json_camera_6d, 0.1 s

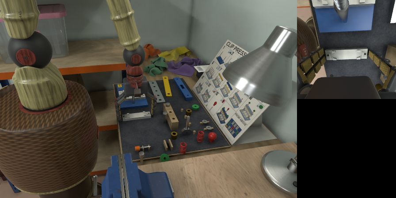R -52 73 931, 0 84 54, 98 -10 16, 132. Camera 551, 0 -84 -55
{"arm": {"position": [-0.052, 0.073, 0.931], "rotation": [-0.192, -0.534, 0.823, 0.981, -0.103, 0.162], "gripper": 0.132}}

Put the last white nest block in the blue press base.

{"arm": {"position": [-0.052, 0.073, 0.931], "rotation": [-0.192, -0.534, 0.823, 0.981, -0.104, 0.162], "gripper": 0.111}}
